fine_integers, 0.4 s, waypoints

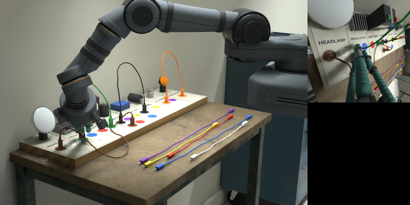R 654 192 59, 35 -58 -74, 41 -61 68, 23. Base. Camera -179 1340 585, 44 -85 -29, -89 -46 1
65396,19219,5878,23115,6857,2426,2338,0,0,0

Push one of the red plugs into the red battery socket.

62444,21389,16022,26474,6737,870,2336,0,-8,0
